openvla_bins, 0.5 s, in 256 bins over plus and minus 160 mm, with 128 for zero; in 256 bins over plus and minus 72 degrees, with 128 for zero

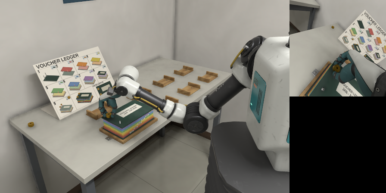R -160 80 1080, 1 90 44, -88 -20 44, 20, tips 14 29 124, 24 64 125, 7 64 125, -11 43 56, -22 42 51. Base. Camera 651, -2 -89 -45

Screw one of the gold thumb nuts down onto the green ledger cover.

128 128 128 130 218 174 14 128 128 128 128 128 128 128 128 128 128 128 128 128 128 128 128 128 128
